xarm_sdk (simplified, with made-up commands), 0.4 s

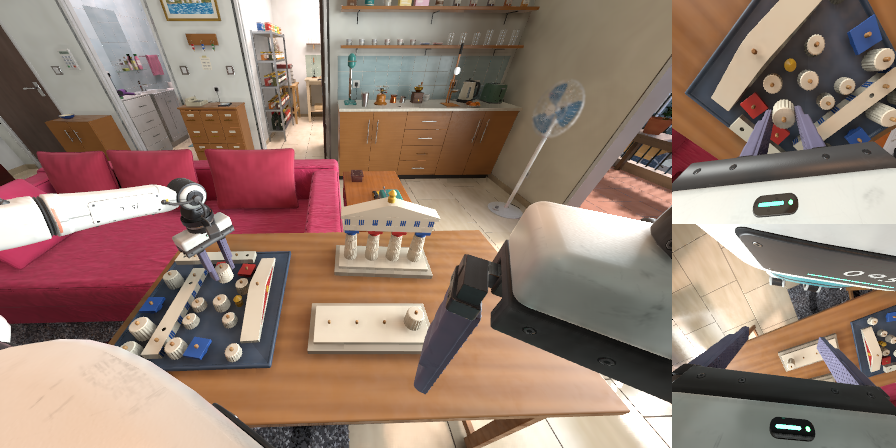R 248 -60 374, 0 0 -100, 1 100 0, 128. L 372 547 81, 0 0 -100, -100 9 0, 41. Base. Camera 146 42 593, 69 38 -61, 48 -88 0
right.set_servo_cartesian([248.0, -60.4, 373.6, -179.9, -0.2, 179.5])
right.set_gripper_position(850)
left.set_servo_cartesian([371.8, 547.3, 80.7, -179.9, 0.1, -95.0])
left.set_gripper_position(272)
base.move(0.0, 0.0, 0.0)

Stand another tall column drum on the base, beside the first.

right.set_servo_cartesian([247.8, -60.3, 373.5, -179.9, -0.1, 179.5])
left.set_servo_cartesian([390.3, 462.6, 112.7, -179.7, -0.2, -94.5])
left.set_gripper_position(189)
